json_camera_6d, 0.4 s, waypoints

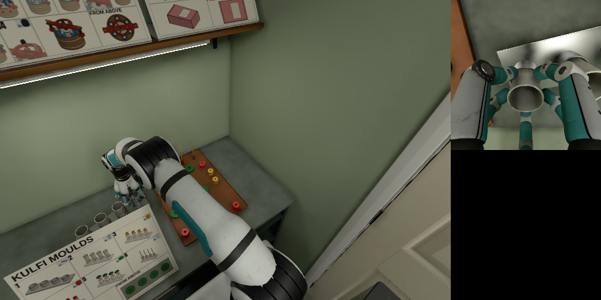R -419 217 993, 0 72 69, -94 -23 25, 44, tips 0 -31 147, 29 -10 146, 17 24 146, -17 24 146, -29 -9 146. Base. Camera 912, 0 -73 -69
{"arm": {"position": [-0.419, 0.217, 0.993], "rotation": [-0.342, 0.648, -0.680, -0.940, -0.234, 0.248], "gripper": 0.044, "thumb": [0.000, -0.031, 0.147], "index": [0.029, -0.010, 0.146], "middle": [0.017, 0.024, 0.146], "ring": [-0.017, 0.024, 0.146], "little": [-0.029, -0.009, 0.146]}, "base": [0.000, 0.000, 0.000]}

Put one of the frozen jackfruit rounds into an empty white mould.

{"arm": {"position": [-0.419, 0.217, 0.993], "rotation": [-0.342, 0.649, -0.680, -0.940, -0.234, 0.248], "gripper": 0.055, "thumb": [0.000, -0.036, 0.147], "index": [0.034, -0.011, 0.146], "middle": [0.021, 0.029, 0.146], "ring": [-0.021, 0.029, 0.146], "little": [-0.034, -0.011, 0.146]}, "base": [0.000, 0.000, 0.000]}
